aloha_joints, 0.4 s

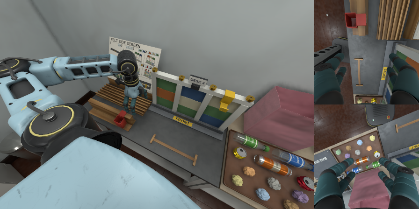R joints 137 60 -123 109 -67 91 140, 434 -276 361, 1 0 -100, 14 99 0, 55, tips 19 -36 131, 19 35 131, -19 36 131, -19 -36 131. L joints 86 99 -88 136 -91 88 51, 318 347 230, 0 -1 -100, 97 22 0, 100, tips 19 58 132, 19 -58 131, -19 -58 131, -19 58 131. Torso joints 751. Base. Head 39 52. Camera 111 48 664, 48 39 -79, 63 -78 0
[1.493, 1.721, -1.527, 2.376, -1.583, 1.529, 0.883, 0.89, 0.019, 0.058, 0.132, 0.019, -0.058, 0.131, -0.019, -0.058, 0.131, -0.019, 0.058, 0.131, 2.387, 1.051, -2.153, 1.898, -1.170, 1.591, 2.452, 0.49, 0.019, -0.036, 0.131, 0.019, 0.035, 0.131, -0.019, 0.036, 0.131, -0.019, -0.036, 0.131, 0.751, 0.000, 0.000, 0.000, 0.683, 0.903]

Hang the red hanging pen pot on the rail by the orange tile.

[1.414, 2.000, -1.741, 2.341, -1.749, 1.300, 0.600, 0.89, 0.019, 0.058, 0.131, 0.019, -0.058, 0.131, -0.019, -0.058, 0.131, -0.019, 0.058, 0.131, 2.388, 1.048, -2.152, 1.895, -1.169, 1.593, 2.451, 0.50, 0.019, -0.036, 0.131, 0.019, 0.036, 0.131, -0.019, 0.036, 0.131, -0.019, -0.036, 0.131, 0.749, 0.000, 0.000, 0.000, 0.682, 0.903]
